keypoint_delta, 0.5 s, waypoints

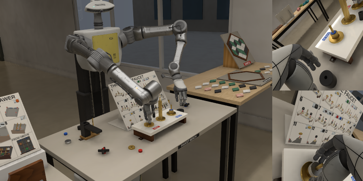R 35 620 1421, 2 100 0, -11 0 99, 41, tips 14 22 134, 26 79 136, 7 79 135, -11 43 71. L 250 631 1707, 0 100 0, -31 0 95, 61, tips 12 -12 134, 25 -90 135, 7 -90 135, -11 -43 71. Base. Camera 717, -2 30 95, 100 6 0

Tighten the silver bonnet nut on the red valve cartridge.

R502501501517499501473500497t500500500m500500500r500500500 L500500501499500503502500495t500500500i500501500m500500500r500500500 B500500500
